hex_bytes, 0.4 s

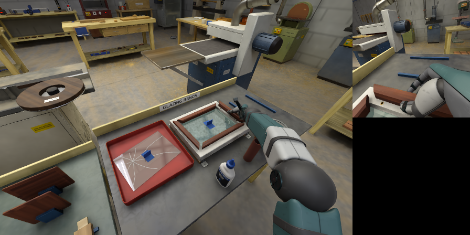R 332 541 641, -42 68 60, 85 5 53, 10, tips 15 29 124, 15 64 125, 7 43 73. Base. Head 59 43. Camera 622, 0 68 73, 100 0 0

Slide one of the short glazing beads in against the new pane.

81A7FF7EC800800800FFF80A8537ED80D7AD7E88018027E2800800800800800
